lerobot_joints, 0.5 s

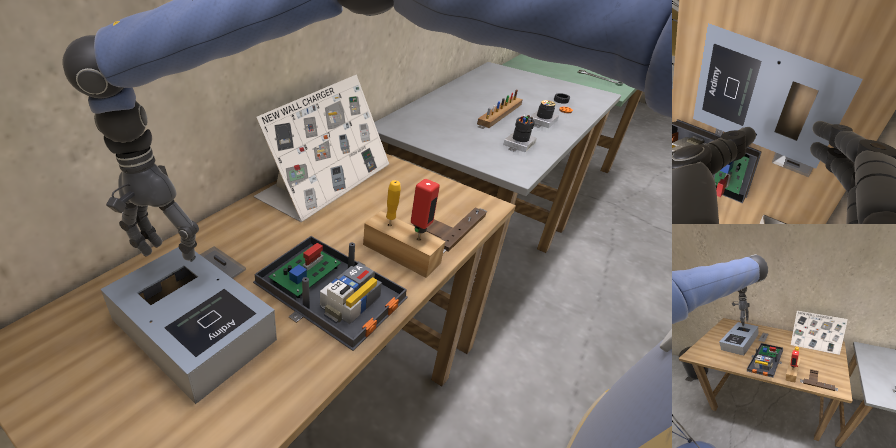R joints 91 18 -114 65 -75 14 123, 907 -148 183, -12 -4 -99, 96 25 -13, 73, tips 0 -49 177, 15 47 178, -15 47 178. Torso joints 923. Base. Camera 202 212 790, 50 -63 -60, -77 -63 2
{"j1.pos": 91.3, "j2.pos": 17.6, "j3.pos": -113.9, "j4.pos": 64.7, "j5.pos": -75.3, "j6.pos": 14.5, "j7.pos": 123.2, "grip.pos": 48, "thumb_x.pos": 0.0, "thumb_y.pos": -48.7, "thumb_z.pos": 176.7, "index_x.pos": 15.2, "index_y.pos": 46.8, "index_z.pos": 178.4, "middle_x.pos": -15.2, "middle_y.pos": 47.0, "middle_z.pos": 178.0, "t1.pos": 923.4, "forward.pos": 0.0, "left.pos": 0.0, "turn_left.pos": 0.0}

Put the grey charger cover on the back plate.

{"j1.pos": 87.0, "j2.pos": 6.8, "j3.pos": -119.3, "j4.pos": 42.9, "j5.pos": -73.2, "j6.pos": 23.8, "j7.pos": 129.7, "grip.pos": 48, "thumb_x.pos": 0.0, "thumb_y.pos": -48.7, "thumb_z.pos": 176.7, "index_x.pos": 15.2, "index_y.pos": 47.1, "index_z.pos": 178.4, "middle_x.pos": -15.2, "middle_y.pos": 48.0, "middle_z.pos": 177.9, "t1.pos": 924.0, "forward.pos": 0.0, "left.pos": 0.0, "turn_left.pos": 0.0}
